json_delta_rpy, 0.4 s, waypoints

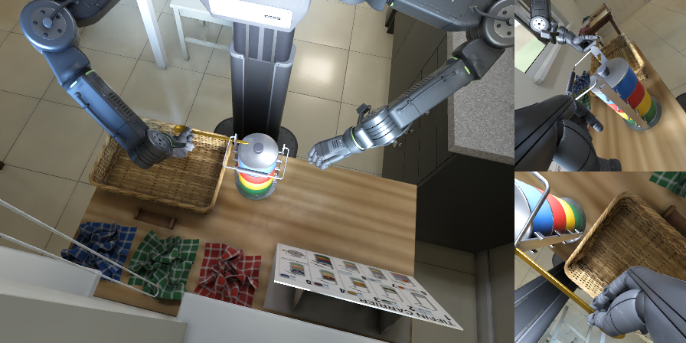R 330 -118 243, -96 8 -27, 27 2 -96, 0, tips 13 34 104, 19 44 106, 6 42 105, -9 36 47, -18 35 43. L 330 252 245, 0 0 -100, -34 94 0, 26, tips 13 -13 105, 13 -66 105, 6 -37 62, -8 -34 56, -18 -33 50. Base. Camera 784 140 1069, -42 -5 -91, -22 98 4

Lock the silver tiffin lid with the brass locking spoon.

{"right": {"position": {"x": 0.6, "y": 49.0, "z": 0.0}, "rotation": {"roll": 0.1, "pitch": 0.0, "yaw": -0.1}, "thumb": {"thumb_x": 4.0, "thumb_y": 35.0, "thumb_z": -21.0}, "index": {"index_x": -5.6, "index_y": -21.5, "index_z": -11.3}, "middle": {"middle_x": -2.2, "middle_y": -15.3, "middle_z": -9.2}, "ring": {"ring_x": -0.1, "ring_y": 0.2, "ring_z": -0.1}, "little": {"little_x": 0.4, "little_y": -0.4, "little_z": 0.5}}, "left": {"position": {"x": 0.0, "y": 0.2, "z": 0.1}, "thumb": {"thumb_x": -0.1, "thumb_y": -0.1, "thumb_z": 0.0}, "middle": {"middle_x": 0.0, "middle_y": 0.0, "middle_z": 0.1}, "ring": {"ring_x": 0.0, "ring_y": 0.1, "ring_z": 0.0}, "little": {"little_x": 0.2, "little_y": 0.0, "little_z": 0.1}}}
